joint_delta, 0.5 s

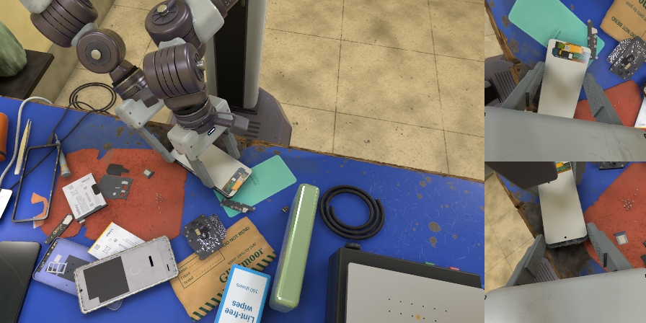R joints 44 24 -109 74 1 -7 -126, 448 11 18, 29 64 -71, 91 -42 0, 75. L joints 21 -8 -42 56 55 -75 -128, 490 101 25, 16 32 -93, 90 -45 0, 70. Torso joints 901. Camera 780 184 604, -47 -7 -88, -19 98 3

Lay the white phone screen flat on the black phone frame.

R500500500500501501500495 L498492515485480512510494
